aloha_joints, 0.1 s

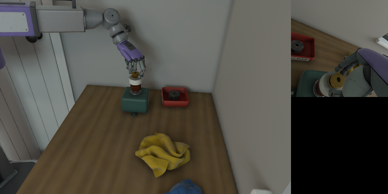R joints -47 85 131 -34 -68 68, 576 436 934, -1 -1 -100, 98 -22 0, 37, tips 15 22 122, 24 74 123, 7 74 123, -8 29 70, -17 31 62. Torso joints 694. Camera 938 -260 1353, -34 75 -57, 91 42 1
[-0.820, 1.476, 0.131, -0.593, -1.188, 1.184, 0.40, 0.015, 0.022, 0.122, 0.024, 0.074, 0.123, 0.007, 0.074, 0.123, -0.008, 0.029, 0.070, -0.017, 0.031, 0.062, 0.694]

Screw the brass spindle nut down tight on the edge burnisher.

[-0.747, 1.470, 0.098, -0.357, -0.919, 0.625, 0.39, 0.015, 0.022, 0.122, 0.024, 0.073, 0.123, 0.006, 0.073, 0.123, -0.008, 0.030, 0.073, -0.017, 0.031, 0.068, 0.694]
